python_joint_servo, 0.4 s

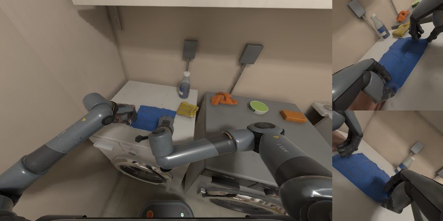R joints 56 36 -86 127 6 -106 106, 466 6 883, 28 -6 -96, 95 -15 29, 21, tips 16 28 124, 25 66 125, 6 65 125, -14 63 121. L joints 14 57 -21 128 53 -69 14, 518 196 883, -1 0 -100, -83 56 1, 20, tips 17 -28 124, 25 -65 125, 6 -64 124, -14 -65 122. Torso joints 609. Base. Head 0 46. Camera 131 0 1365, 70 0 -72, 0 -100 0
right.servo_j([0.986, 0.637, -1.498, 2.218, 0.097, -1.846, 1.855])
right.gripper.move(0.021)
right.move_thumb(0.016, 0.028, 0.124)
right.move_index(0.025, 0.066, 0.125)
right.move_middle(0.006, 0.065, 0.125)
right.move_ring(-0.014, 0.063, 0.121)
left.servo_j([0.239, 0.995, -0.375, 2.226, 0.918, -1.200, 0.245])
left.gripper.move(0.020)
left.move_thumb(0.017, -0.028, 0.124)
left.move_index(0.025, -0.065, 0.125)
left.move_middle(0.006, -0.064, 0.124)
left.move_ring(-0.014, -0.065, 0.122)
torso.move(0.609)
base.move(0.000, 0.000, 0.000)
head.move(-0.001, 0.801)

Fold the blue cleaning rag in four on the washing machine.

right.servo_j([1.005, 0.648, -1.433, 2.251, 0.162, -1.869, 1.813])
right.gripper.move(0.031)
right.move_thumb(0.016, 0.023, 0.123)
right.move_index(0.025, 0.070, 0.124)
right.move_middle(0.006, 0.071, 0.125)
right.move_ring(-0.015, 0.071, 0.121)
left.servo_j([0.283, 1.000, -0.358, 2.241, 0.933, -1.253, 0.299])
left.gripper.move(0.031)
left.move_thumb(0.017, -0.023, 0.124)
left.move_index(0.025, -0.070, 0.125)
left.move_middle(0.006, -0.070, 0.124)
left.move_ring(-0.014, -0.070, 0.121)
